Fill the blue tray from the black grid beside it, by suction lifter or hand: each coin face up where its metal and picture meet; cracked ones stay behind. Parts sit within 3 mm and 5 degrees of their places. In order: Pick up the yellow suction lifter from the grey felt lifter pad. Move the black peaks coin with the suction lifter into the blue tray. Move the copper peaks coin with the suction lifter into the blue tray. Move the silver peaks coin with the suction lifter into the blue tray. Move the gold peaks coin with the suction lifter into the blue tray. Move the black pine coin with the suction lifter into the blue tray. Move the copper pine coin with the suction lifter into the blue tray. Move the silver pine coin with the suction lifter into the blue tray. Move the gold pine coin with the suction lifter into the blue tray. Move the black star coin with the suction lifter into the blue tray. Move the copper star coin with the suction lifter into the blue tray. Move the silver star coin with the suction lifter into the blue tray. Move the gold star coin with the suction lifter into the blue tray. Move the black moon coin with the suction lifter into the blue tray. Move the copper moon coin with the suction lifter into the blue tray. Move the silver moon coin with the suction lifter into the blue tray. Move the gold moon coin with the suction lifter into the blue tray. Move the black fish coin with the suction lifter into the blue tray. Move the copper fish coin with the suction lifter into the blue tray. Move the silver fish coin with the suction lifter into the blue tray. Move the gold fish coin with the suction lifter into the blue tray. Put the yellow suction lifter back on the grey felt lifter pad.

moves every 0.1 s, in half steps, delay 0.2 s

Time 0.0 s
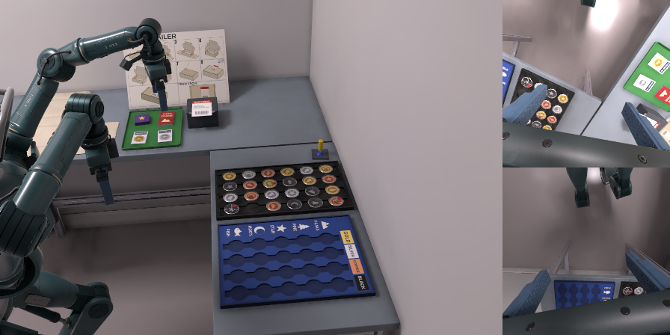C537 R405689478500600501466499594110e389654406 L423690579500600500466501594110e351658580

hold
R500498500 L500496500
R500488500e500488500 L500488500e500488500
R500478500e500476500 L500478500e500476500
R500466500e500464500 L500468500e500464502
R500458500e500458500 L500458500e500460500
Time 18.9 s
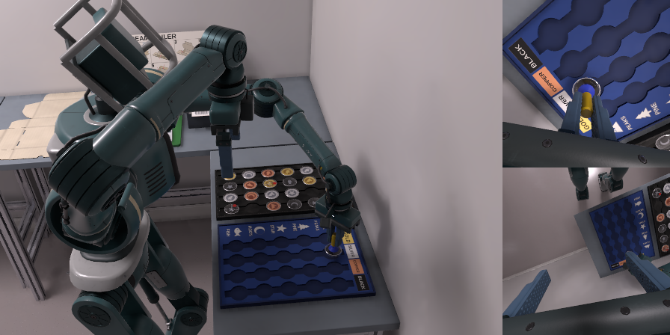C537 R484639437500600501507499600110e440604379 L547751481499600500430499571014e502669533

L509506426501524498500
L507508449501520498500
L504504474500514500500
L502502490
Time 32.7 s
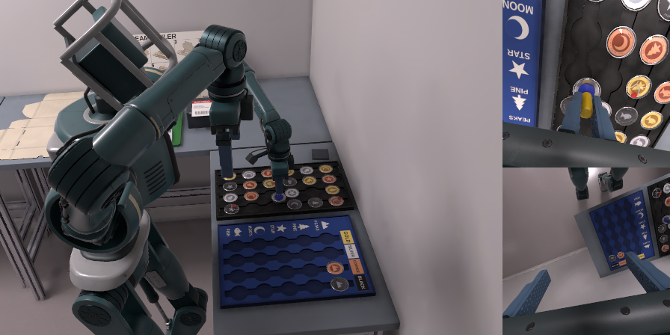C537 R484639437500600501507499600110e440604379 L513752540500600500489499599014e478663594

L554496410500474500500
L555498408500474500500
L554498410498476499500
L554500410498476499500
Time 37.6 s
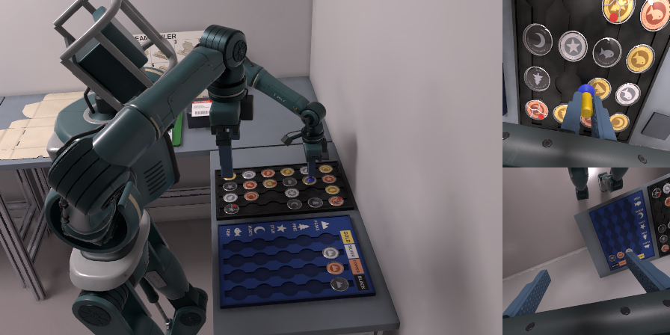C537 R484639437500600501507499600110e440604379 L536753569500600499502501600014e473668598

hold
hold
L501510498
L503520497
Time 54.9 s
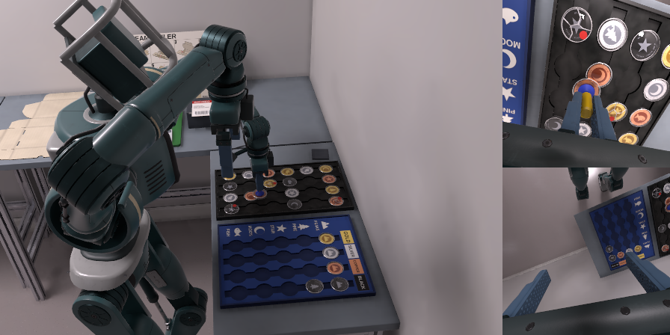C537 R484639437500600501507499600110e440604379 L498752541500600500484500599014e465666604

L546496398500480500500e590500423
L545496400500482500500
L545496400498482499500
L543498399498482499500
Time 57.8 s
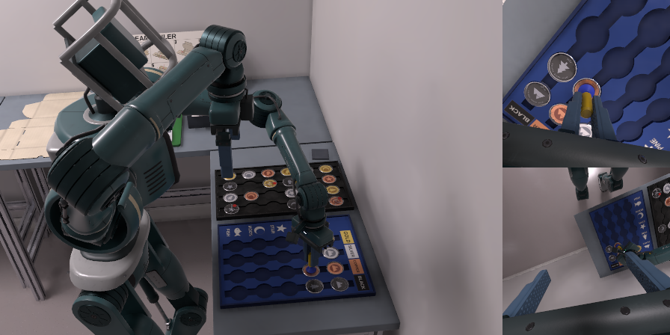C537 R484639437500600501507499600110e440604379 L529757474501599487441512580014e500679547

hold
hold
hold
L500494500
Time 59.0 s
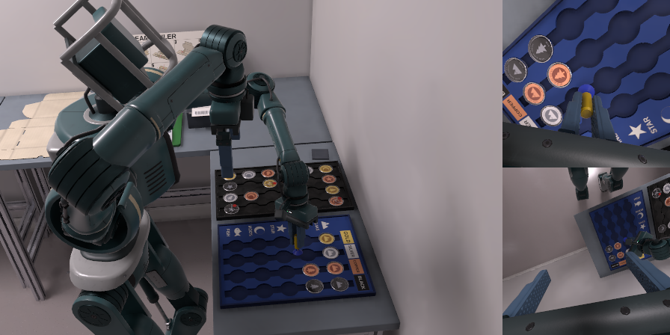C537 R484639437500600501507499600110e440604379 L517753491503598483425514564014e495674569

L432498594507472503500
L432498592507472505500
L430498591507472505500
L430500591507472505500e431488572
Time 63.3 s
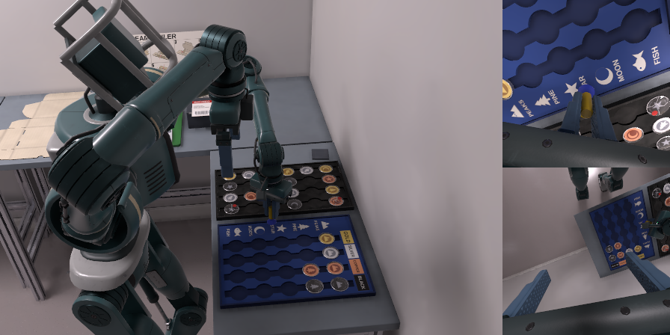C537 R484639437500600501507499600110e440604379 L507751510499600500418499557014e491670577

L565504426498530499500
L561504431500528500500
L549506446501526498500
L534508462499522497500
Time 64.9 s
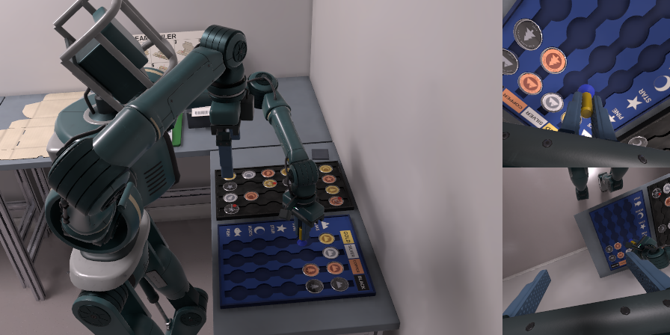C537 R484639437500600501507499600110e440604379 L521750495501600500432500573014e497671565

L432502577501470503500
L432502577502472501500
L431504578500472500500e444490577
L431504578500470500500
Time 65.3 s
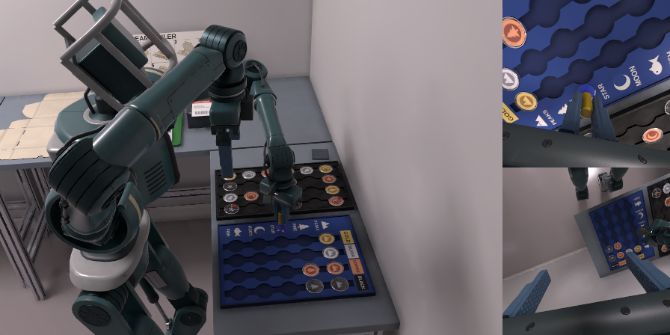C537 R484639437500600501507499600110e440604379 L505750513500600500416500555014e488670582

L432504577500470500500
L432506577501472503500
L431508578501472503500
L432508577500470500500
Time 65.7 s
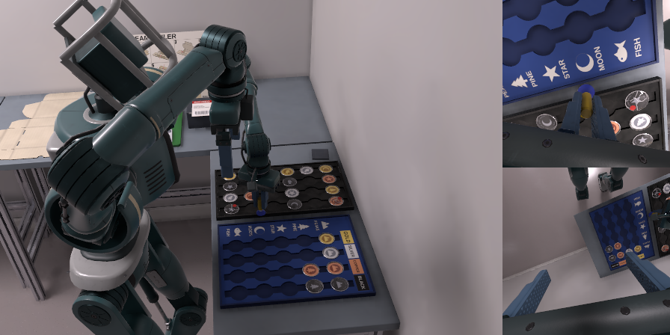C537 R484639437500600501507499600110e440604379 L492750527500600500407501538014e472669598

L433510573500470500500
L437510568500472500500
L450510556502474501500
L465510540502478501500
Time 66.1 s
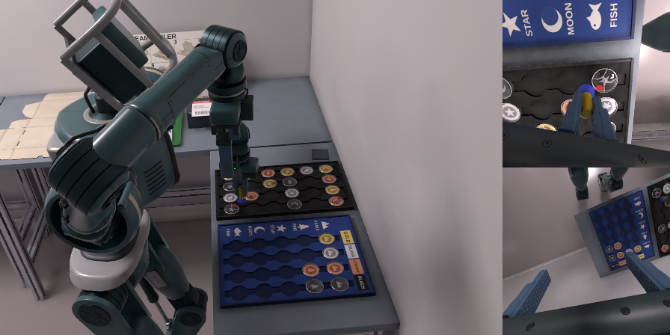C537 R484639437500600501507499600110e440604379 L478752543500600500401500517014e451669610

L483506521500486500500
hold
L499500502
hold
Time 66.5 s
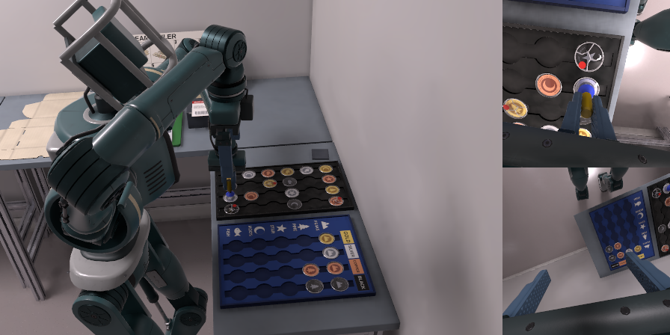C537 R484639437500600501507499600110e440604379 L471754551500600500400500503014e442668613

L500502500
L500512500
L499522502
L500522500
L500514500
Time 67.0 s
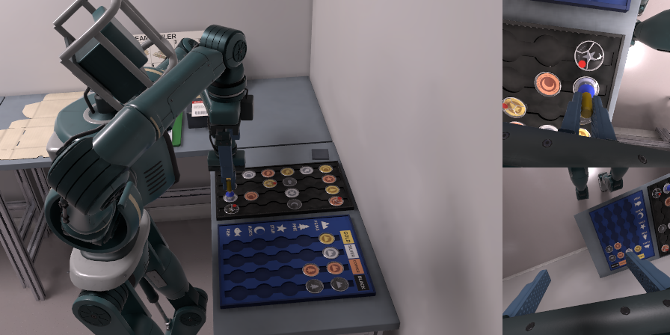C537 R484639437500600501507499600110e440604379 L471755551500600500400500504014e443668613

L500506500
hold
hold
hold
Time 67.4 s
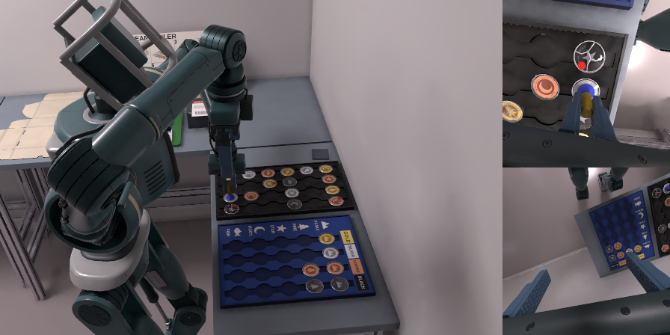C537 R484639437500600501507499600110e440604379 L471757551500600500400500504014e444669612

hold
L499504502
L499502502
L499500502
L500498500
L500496500
L500494500
L500488500
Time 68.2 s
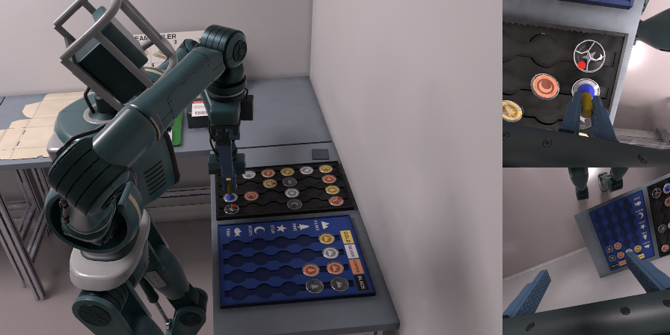C537 R484639437500600501507499600110e440604379 L471757551500600500400500504014e443669612

L503482497500502500500
L512482485500510500500
L525486469500518500500
L545490451502524501500
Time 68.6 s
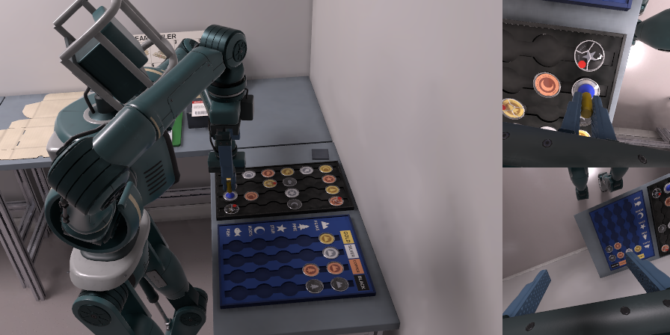C537 R484639437500600501507499600110e440604379 L472754550500600500400500506014e444668612

L559492437500528500500e605502457
L564492428500530500500e609500446
L568492425500530500500
L567494421500528500500
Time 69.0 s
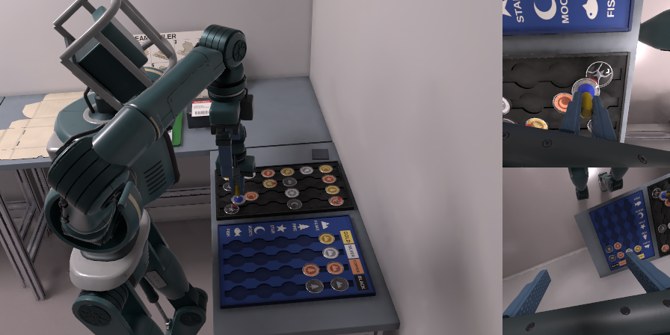C537 R484639437500600501507499600110e440604379 L482752539500600500403500523014e464669604

L569496422498528499500
L568496423498528499500
L568498423500528500500
L569498422500530500500
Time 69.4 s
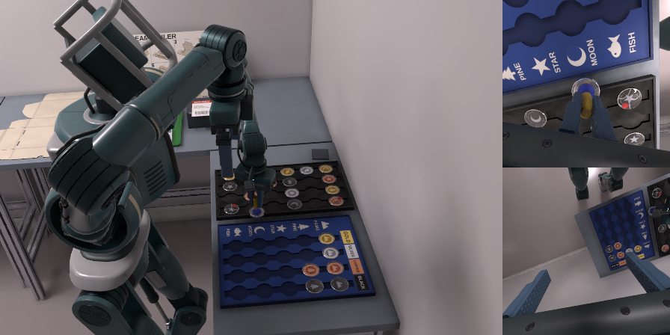C537 R484639437500600501507499600110e440604379 L498751521500600500411500546014e482670590

L568500423500530500500
L568500423500528500500
L566502423500528500500e541504415
L566504425498528499500e534502419
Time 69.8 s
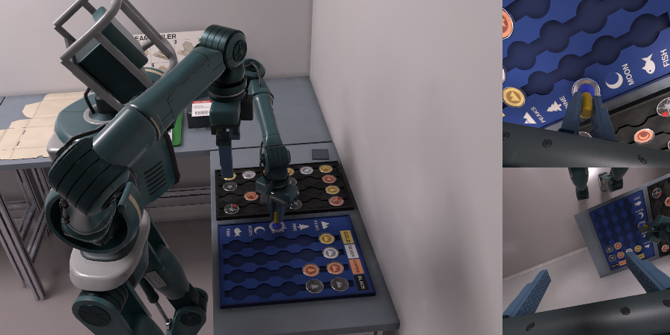C537 R484639437500600501507499600110e440604379 L513751504499600501423499564014e494671572

L562504429498528499500
L549506446501528498500
L534508462501524498500
L518506481498514499500
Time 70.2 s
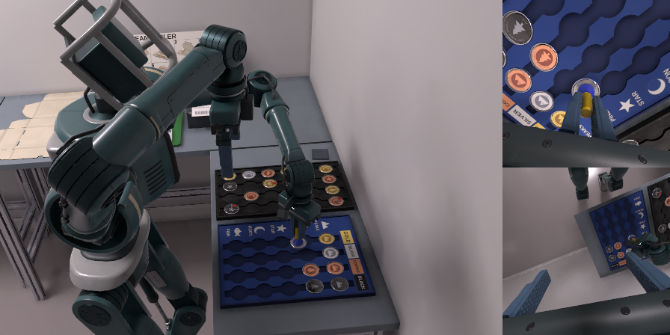C537 R484639437500600501507499600110e440604379 L525752490499600501438499578014e500672556

L507502494
hold
hold
L497508501
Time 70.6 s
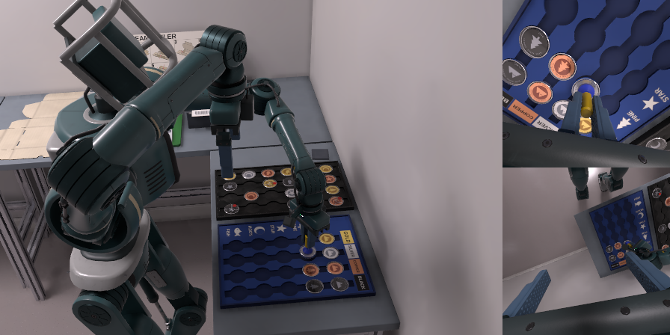C537 R484639437500600501507499600110e440604379 L528753487500600500443500582014e500673553

L497518503
L499520504
L502514501
L500512500
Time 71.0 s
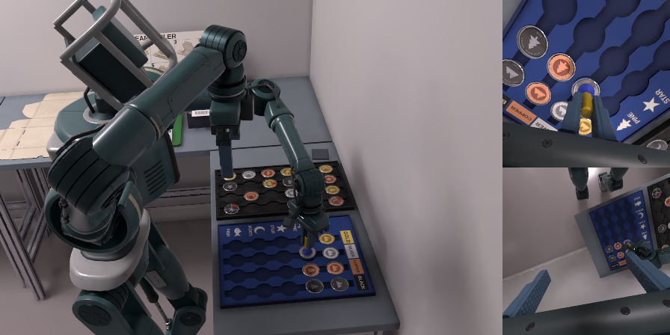C537 R484639437500600501507499600110e440604379 L527756488499600500443500582014e500675553

L500512500
L499506504490500498500
L500502506477500498500
L498502510470500499500
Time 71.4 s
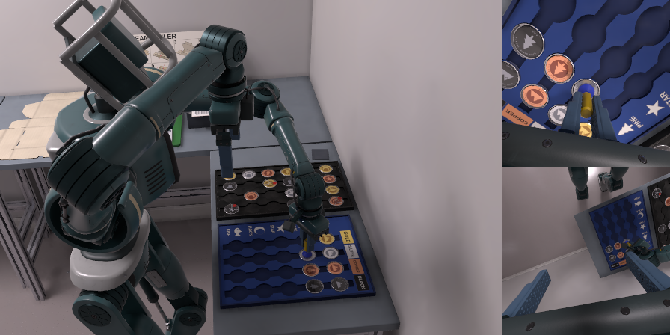C537 R484639437500600501507499600110e440604379 L528757487500600499443501582014e500676554

L498502510468500498500
L498502506479500498500
hold
hold
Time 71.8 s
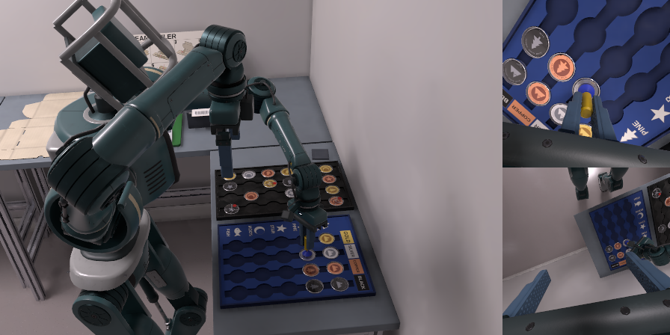C537 R484639437500600501507499600110e440604379 L527757489502598479443519580014e496678566

L498496499
L500488504
L507484520502500501500
L513486537506500500500
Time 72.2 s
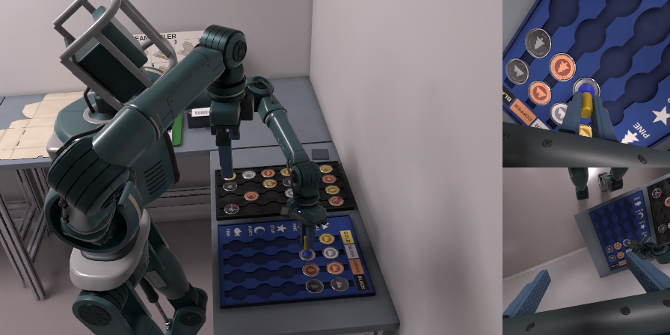C537 R484639437500600501507499600110e440604379 L527756489502597478443519580014e495678566

L524490561508498501500
L530492578508498501500
L534492588508500501500
L535494593508500501500
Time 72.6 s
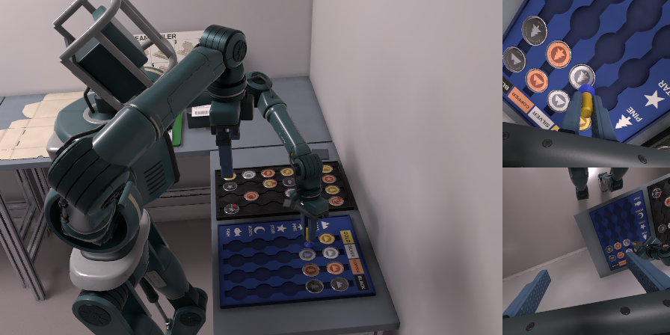C537 R484639437500600501507499600110e440604379 L531754499501598482442516580014e493675572

L537496594508498501500
L538496596508498501500
L536498595508500501500
L536500595508500501500
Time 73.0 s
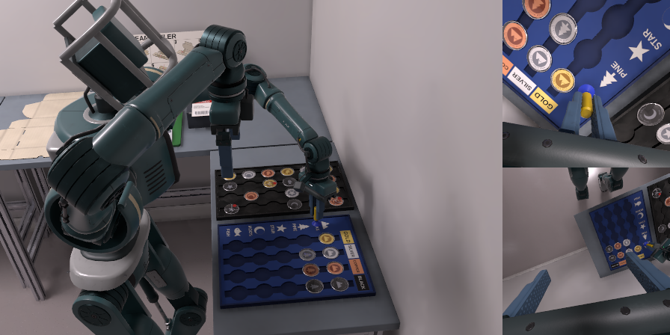C537 R484639437500600501507499600110e440604379 L540752521501599488442510581014e489673579

L537500594508500501500
L537502594510498502500e495492509
L536504591511498500500
L534504584509500499500
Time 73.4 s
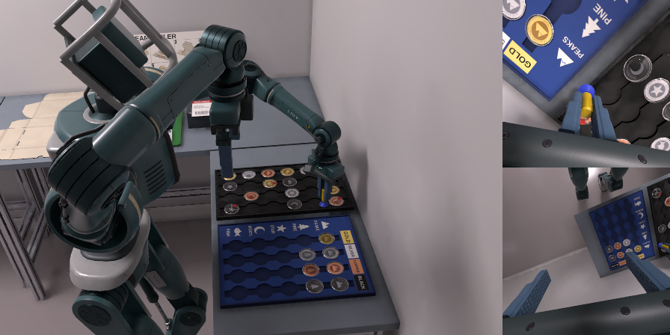C537 R484639437500600501507499600110e440604379 L546752539500600493442506581014e487673583

L526506570506500500500
L517508550506500500500
L509506527
hold
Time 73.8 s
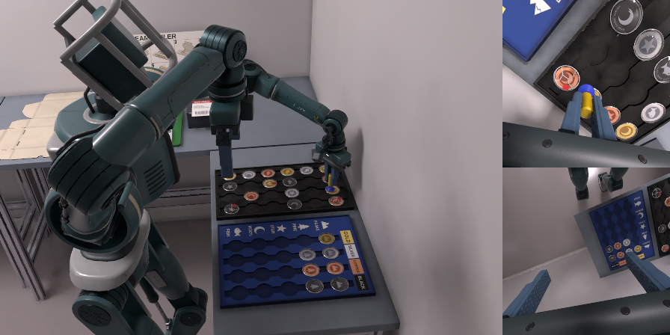C537 R484639437500600501507499600110e440604379 L553754555500600498441501581014e487673583

hold
hold
L503510497
L508520497
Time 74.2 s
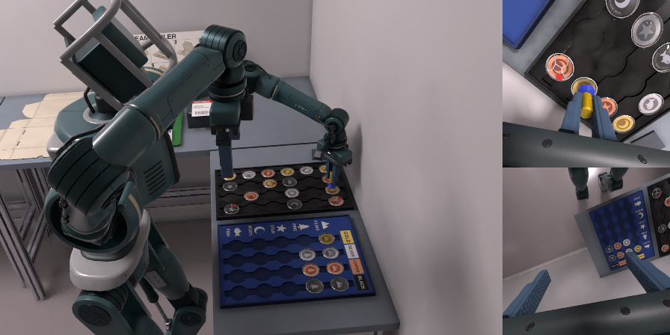C537 R484639437500600501507499600110e440604379 L553754557500600500441500581014e487673583

L505522498
L502514501
hold
L500506500
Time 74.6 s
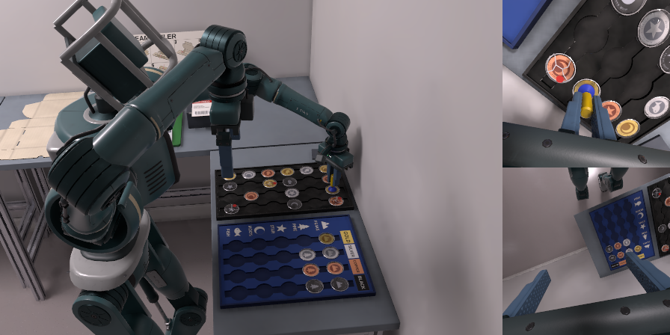C537 R484639437500600501507499600110e440604379 L554757557500600500441500581014e488675581

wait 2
L500502500
L500500500
L500496500
L500494500
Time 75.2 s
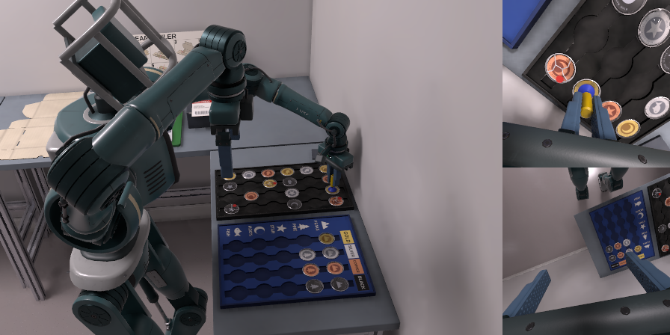C537 R484639437500600501507499600110e440604379 L554757557500600500441500581014e488675581

L500486500
L499480497
L493480484
L483484466
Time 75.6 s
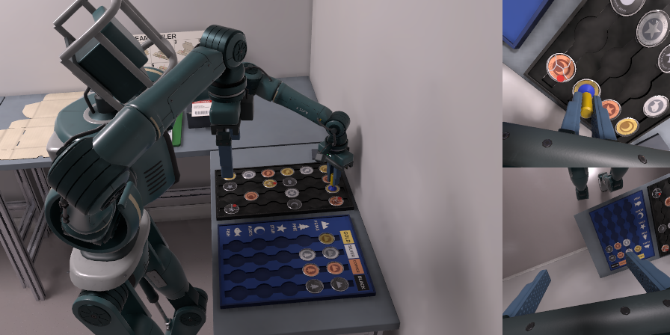C537 R484639437500600501507499600110e440604379 L554755557500600500441500581014e488674581

L471488442
L463490424
L459492413
L454492409e512488485
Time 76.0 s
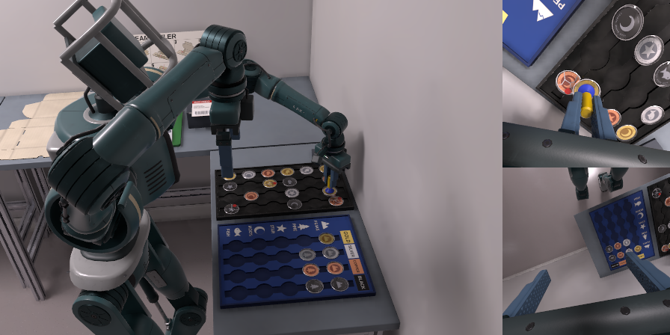C537 R484639437500600501507499600110e440604379 L549752546500600500441500581014e488672582

L454496409
L454496407
L454498407500500500500
L454500407
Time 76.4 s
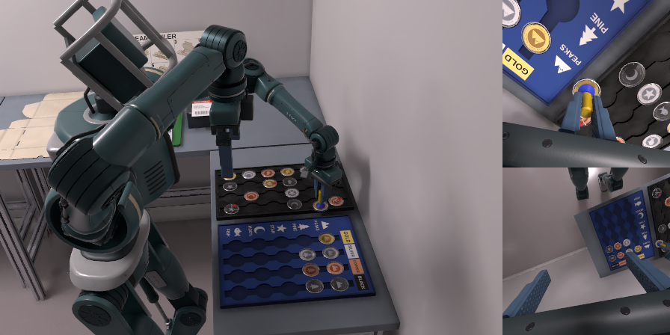C537 R484639437500600501507499600110e440604379 L539751526500600500441500581014e491671578

L456504410
L459506418
L467508436
L478508453
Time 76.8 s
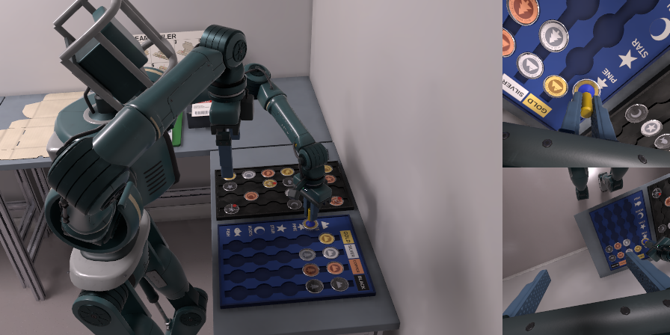C537 R484639437500600501507499600110e440604379 L530752507500600500441499581014e495672569

L488506476
L495502492
hold
hold
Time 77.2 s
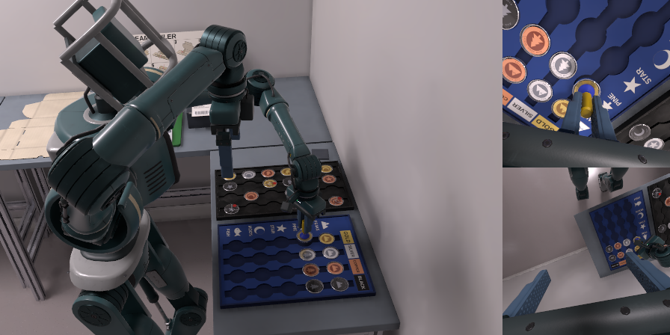C537 R484639437500600501507499600110e440604379 L526753501500600500441500581014e496673566

L500508500
L501518498
L500520500
L500514500
L500512500
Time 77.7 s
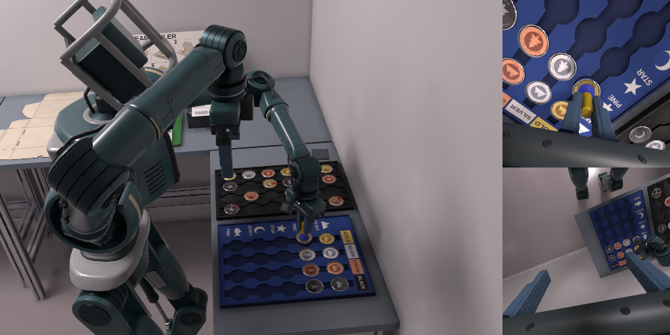C537 R484639437500600501507499600110e440604379 L526755501499600500441499581014e496675565

L500512500498500499500
L499506502488500498500
L498502506477500498500
L499502508470500499500
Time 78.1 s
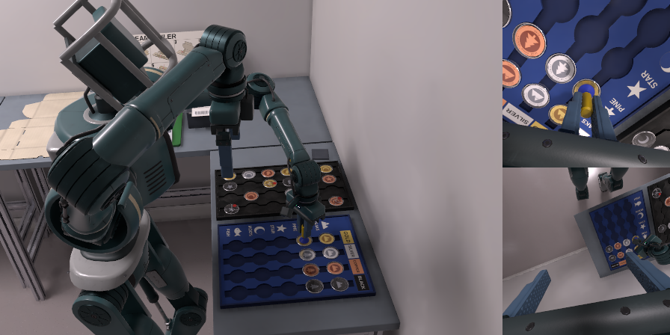C537 R484639437500600501507499600110e440604379 L527757501501600497441503581014e496676566

L498502510470500499500
L498502506481500499500
L499502504
hold
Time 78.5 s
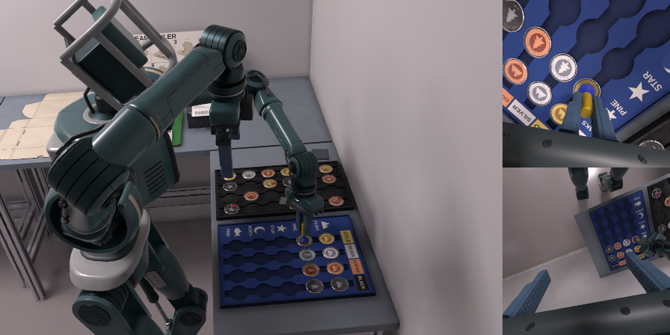C537 R484639437500600501507499600110e440604379 L526757502502598479441518579014e490678576

hold
L500494500e502490501
L497486503
L488484515502492501500
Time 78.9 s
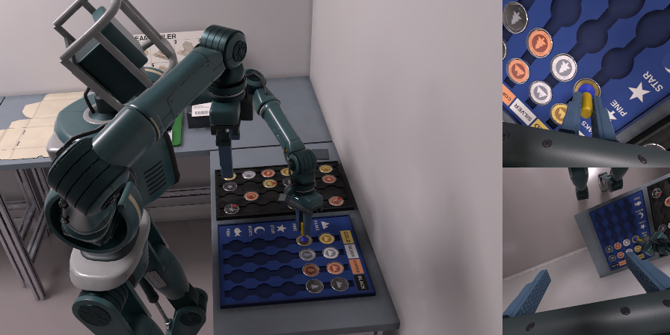C537 R484639437500600501507499600110e440604379 L526757503502598478441519579014e490677576

L474488529504482501500
L458490548505476504500
L446492561505474504500
L438494571505474504500
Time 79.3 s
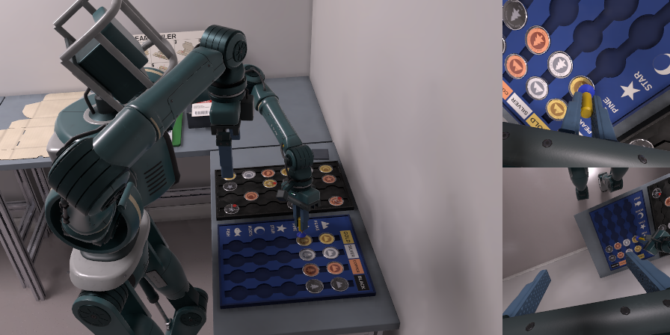C537 R484639437500600501507499600110e440604379 L522754507503598480435517574014e487674582

L435496574507474503500
L434496575507474503500
L432498575507474505500
L432498577507474505500
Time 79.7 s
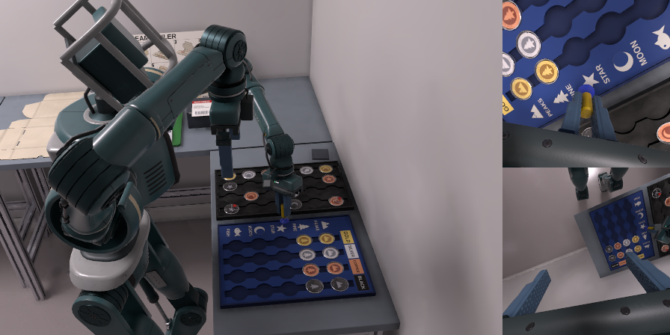C537 R484639437500600501507499600110e440604379 L509753522504599485421512561014e475672596

L432500577507474505500
L432500575507474505500
L432500575507474505500
L432502575507474505500
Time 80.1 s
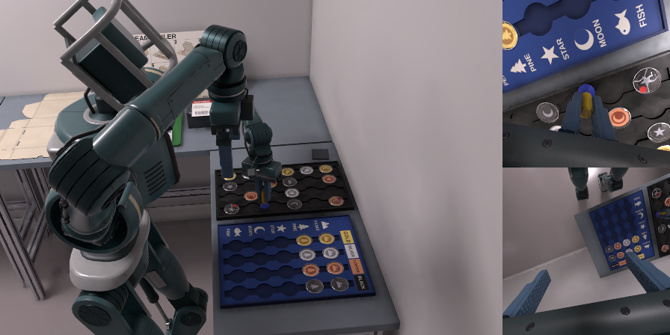C537 R484639437500600501507499600110e440604379 L493752540503600491410507543014e458670607

L432504575507474503500
L436504572507474503500
L440504567507474505500
L452506552507476505500
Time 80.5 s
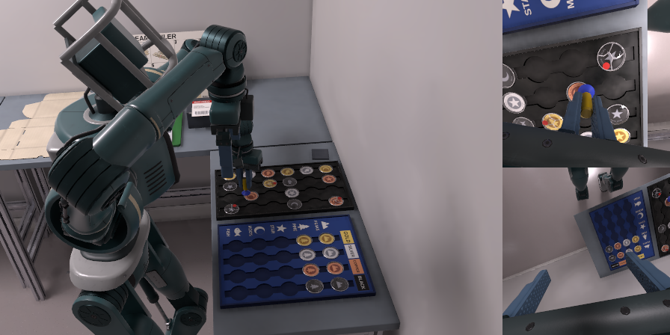C537 R484639437500600501507499600110e440604379 L480753554502600496404503527014e438667614

L464508538505480504500
L481506521504488501500
hold
hold
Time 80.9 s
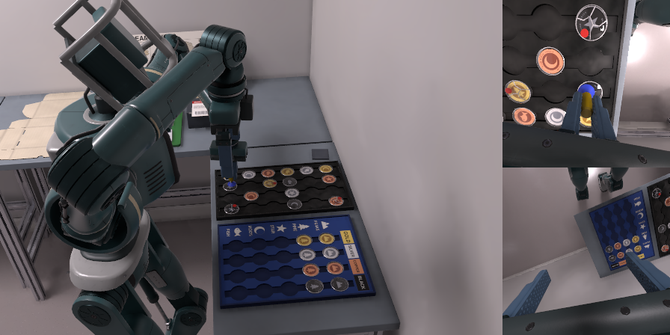C537 R484639437500600501507499600110e440604379 L471754564500600500401500511014e427664615

hold
L501510503
L500520504
L499520504
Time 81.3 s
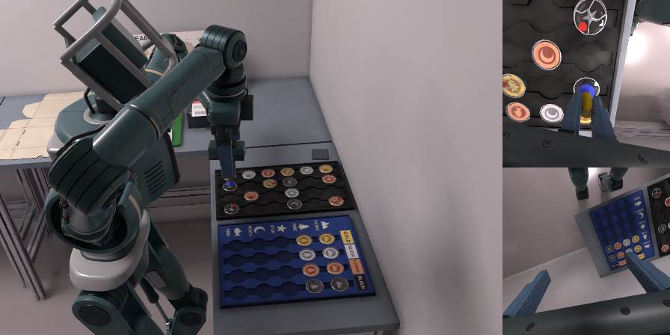C537 R484639437500600501507499600110e440604379 L471755564500600500401500510014e428664615

L498514499
hold
L500504500
hold
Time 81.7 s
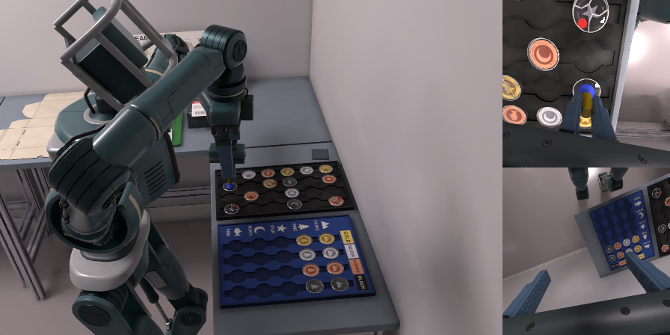C537 R484639437500600501507499600110e440604379 L471757565500600501401500510014e429665615

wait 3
L500502500
L500500500
L499496502
L499494502
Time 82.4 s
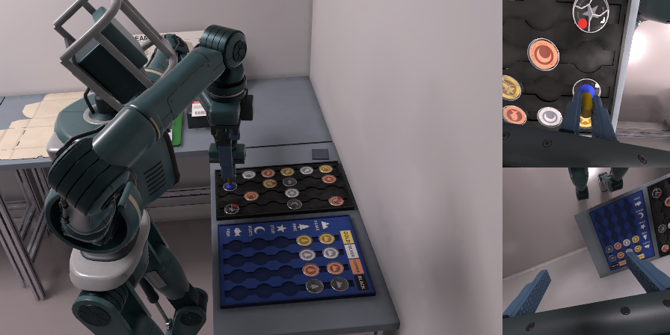C537 R484639437500600501507499600110e440604379 L471757564500600500401500510014e429665615

L500486500
L501482496
L508484479500506500500
L516488459500514500500
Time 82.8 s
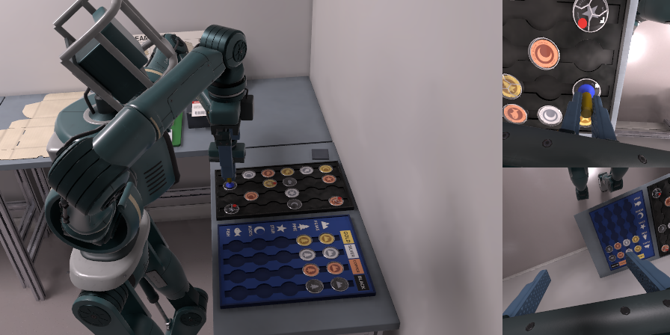C537 R484639437500600501507499600110e440604379 L471755564500600500401500510014e427664615

L527490435500520500500
L534492417500520500500e610520481
L540492402500520500500e631518465
L543492399500522500500e634520449
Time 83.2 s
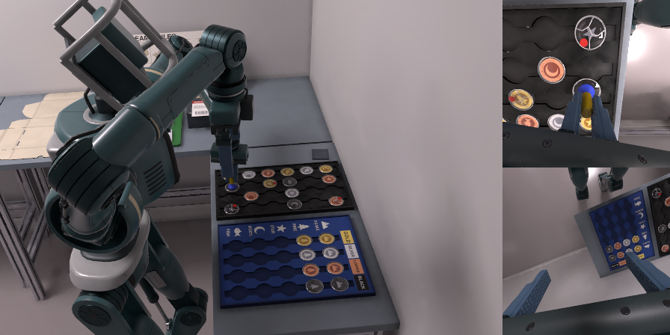C537 R484639437500600501507499600110e440604379 L475753554500600500402500521014e443668613

L540496396498522499500e626520435
L540496396498520499500e614522426
L542496396498520499500e605516418
L540498396500522500500
